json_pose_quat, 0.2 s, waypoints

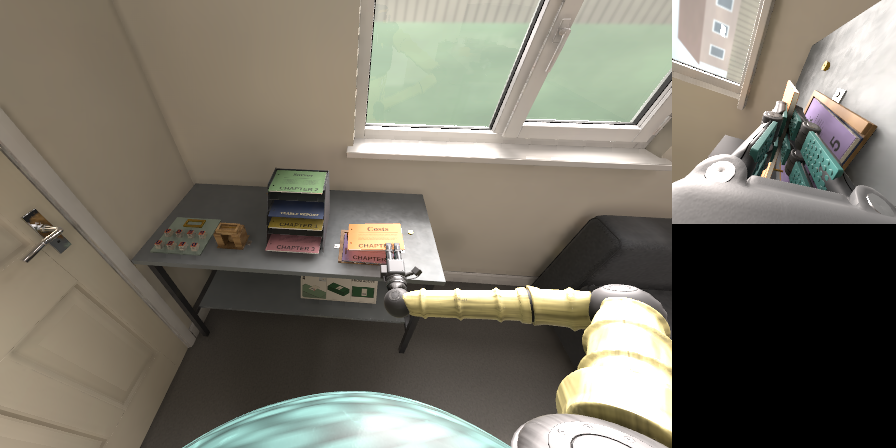R 726 -347 82, 96 -28 -5, -7 -6 -100, 6. Base. Head -11 43. Camera 132 -17 808, 72 -14 -68, -19 -98 0
{"arm": {"position": [0.726, -0.347, 0.082], "rotation": [0.393, -0.456, 0.562, -0.568], "gripper": 0.006}, "base": [0.000, 0.000, 0.000], "head": [-0.194, 0.750]}

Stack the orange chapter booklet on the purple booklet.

{"arm": {"position": [0.724, -0.341, 0.082], "rotation": [0.390, -0.454, 0.564, -0.569], "gripper": 0.000}}
